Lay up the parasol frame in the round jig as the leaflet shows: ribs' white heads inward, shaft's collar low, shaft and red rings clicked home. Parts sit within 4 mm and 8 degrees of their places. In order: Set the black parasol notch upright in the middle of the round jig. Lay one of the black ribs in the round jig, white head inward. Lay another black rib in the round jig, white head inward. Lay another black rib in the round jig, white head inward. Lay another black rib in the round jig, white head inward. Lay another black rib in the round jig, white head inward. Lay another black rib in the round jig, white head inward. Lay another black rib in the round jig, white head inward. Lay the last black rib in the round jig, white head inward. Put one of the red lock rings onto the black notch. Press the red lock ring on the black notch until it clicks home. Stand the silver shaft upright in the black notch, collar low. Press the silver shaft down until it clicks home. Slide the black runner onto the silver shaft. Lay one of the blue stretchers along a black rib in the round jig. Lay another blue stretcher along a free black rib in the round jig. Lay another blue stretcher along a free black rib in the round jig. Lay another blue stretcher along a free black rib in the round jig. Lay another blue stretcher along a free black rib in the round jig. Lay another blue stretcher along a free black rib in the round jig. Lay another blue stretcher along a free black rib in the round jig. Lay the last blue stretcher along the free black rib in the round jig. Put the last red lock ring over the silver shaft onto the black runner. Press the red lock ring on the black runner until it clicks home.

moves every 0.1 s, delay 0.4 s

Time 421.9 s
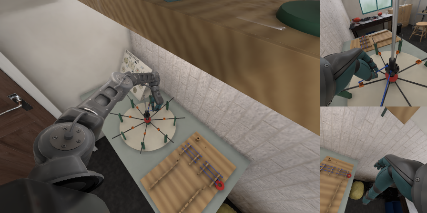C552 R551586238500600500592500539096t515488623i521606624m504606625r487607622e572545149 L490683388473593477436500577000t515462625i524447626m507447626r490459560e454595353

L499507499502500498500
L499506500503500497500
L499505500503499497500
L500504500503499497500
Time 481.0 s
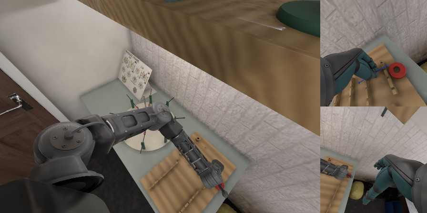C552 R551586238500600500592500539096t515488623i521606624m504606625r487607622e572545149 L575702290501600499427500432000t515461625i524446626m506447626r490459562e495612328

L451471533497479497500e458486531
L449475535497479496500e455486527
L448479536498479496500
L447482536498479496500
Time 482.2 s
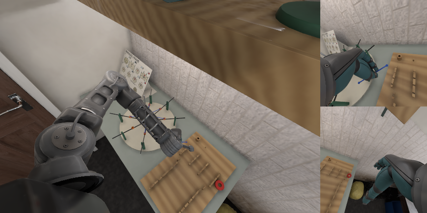C552 R551586238500600500592500539096t515488623i521606624m504606625r487607622e572545149 L521675329520598499496500400000t515461625i524446626m506447626r490459562e444591354

L445501537501479495500
L446503536502479495500
L446506536503479496500
L449509534503479497500
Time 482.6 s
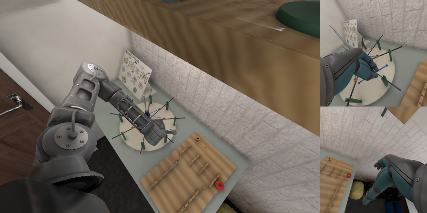C552 R551586238500600500592500539096t515488623i521606624m504606625r487607622e572545149 L499673344525597506525500403000t515461625i524446626m506447626r490459562e425581353

L461510526502484497500
Re500500500 L474510518501490498500e489497495
Re500500500 L481509513501493499500e488504494
Re500500500 L483509512501494499500e486508493
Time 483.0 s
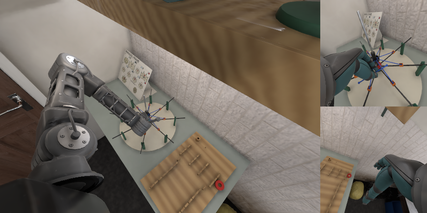C552 R551586238500600500592500539096t515488623i521606624m504606625r487607622e572545149 L478675359528594517552500415000t515461625i524446626m506447626r490459562e413572349

L485510510501495499500e489506494
Re501502500 L488510508500497499500e492506495
L492507505e495503497
Le499501499
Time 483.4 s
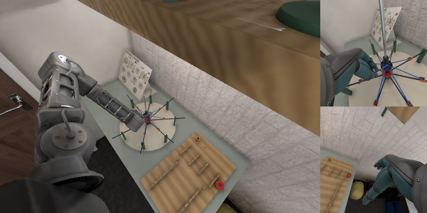C552 R551586238500600500592500539096t515488623i521606624m504606625r487607622e572545149 L469679366528594522562500422000t515461625i524446626m506447626r490459562e408572347

hold
hold
hold
hold
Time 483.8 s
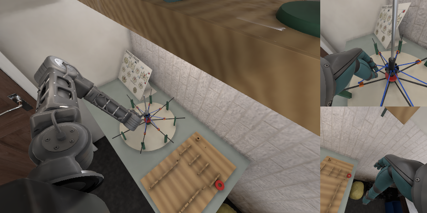C552 R551586238500600500592500539096t515488623i521606624m504606625r487607622e572546149 L466682368528593523564499423000t515461625i524446626m506447626r490459562e406573346

hold
L501502501501501500500e498505498
L502504501502501499500e497508497
L502506501502501499500e500508499
L501506501500501500500e504505501
L501507501499501501500e505504502
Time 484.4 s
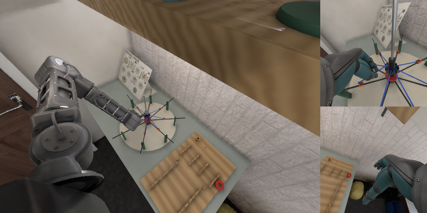C552 R551586238500600500592500539096t515488623i521606624m504606625r487607622e572546149 L466682368528593523564500423000t515461625i524446626m506447626r490459562e406574346

L500507500498500502500
L500506500498499503500
L500505500497499504500
L500504501497499504500
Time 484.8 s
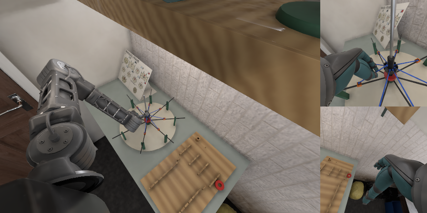C552 R551586238500600500592500539096t515488623i521606624m504606625r487607622e572546149 L466684369529593524563500422000t515461625i524446626m506447626r490459562e407576346

L499503501497500503500
Lt502493498r500499499
hold
hold
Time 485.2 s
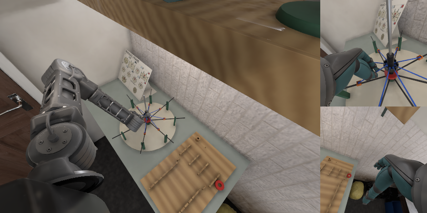C552 R551586238500600500592500539096t515488623i521606624m504606625r487607622e572546149 L466687369524595521564501423000t515461625i524446626m506447626r490459562e410577347

hold
hold
hold
hold
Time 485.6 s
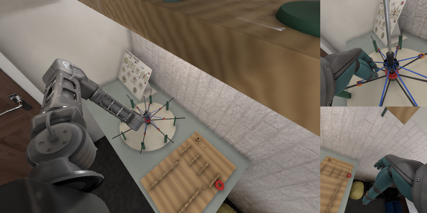C552 R551586238500600500592500539096t515488623i521606624m504606625r487607622e572546149 L466687369523596519563500423000t516461625i524446626m506447626r490458561e410577347

Lt500496499i500502499m500502499e505498503
L500501500500499500500t500501500i500501500m500501500
Lt500502500i500498500m500498500
L501499500t500504500i500495500m500495500
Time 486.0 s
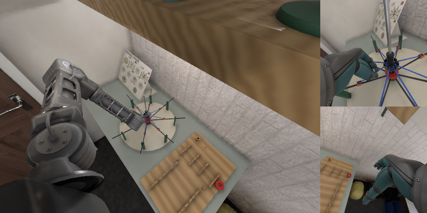C552 R551586238500600500592500539096t515488623i521606624m504606625r487607622e572546149 L466687369523595519563500423000t516461625i524446626m506447626r490458561e410577347

L500495500t500509499i501489499m500488499r500500501
L500490500i500490500r500501503
L500480500r500501504
L500472500t500502500i499498500m500498500r500501504
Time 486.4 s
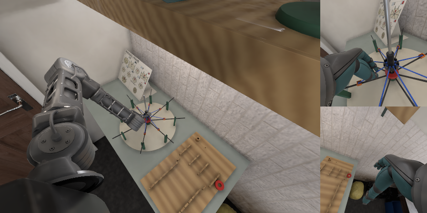C552 R551586238500600500592500539096t515488623i521606624m504606625r487607622e572546149 L466687369523596519564500423004t515464625i524445626m506445626r490458561e411576348

L500472500
L500478500
L500488500
L500495500
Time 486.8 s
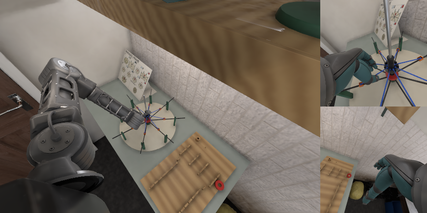C552 R551586238500600500592500539096t515488623i521606624m504606625r487607622e572546149 L466680369522596519564500423022t515472624i524435626m506435625r490459565e405575345

hold
hold
hold
Lt500501500i500498501m500501500
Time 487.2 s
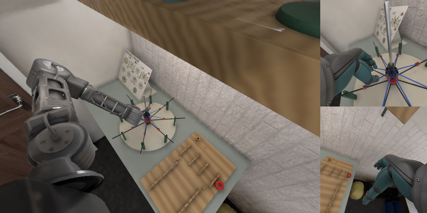C552 R551586238500600500592500539096t515488623i521606624m504606625r487607622e572546149 L466674369522595519564501423022t515472624i524435625m506435625r490460566e400573342

Lt499509502i499488503m500507496
Lt499524502i497473502m499520476
Lt500534499i494466498m500521459
Lt501531497i493472496m500513461
Li494484496m501501475
Lt500509498m501499488
